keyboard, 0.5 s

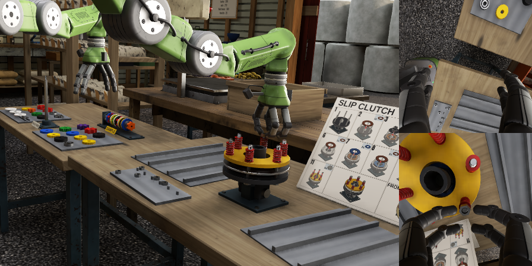R 212 272 1198, 0 100 0, -32 0 95, 26, tips 18 -21 130, 18 21 130, -18 17 129, -18 -17 130. L -358 215 1568, 0 100 0, 56 0 83, 126, tips 19 74 147, 18 -74 147, -18 -74 146, -18 74 147. Base. Camera 1250, 1 22 98, 100 -6 0

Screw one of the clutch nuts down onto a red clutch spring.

R> a15 w11 q64 x2 middle 0 1 1 ring 0 -1 1
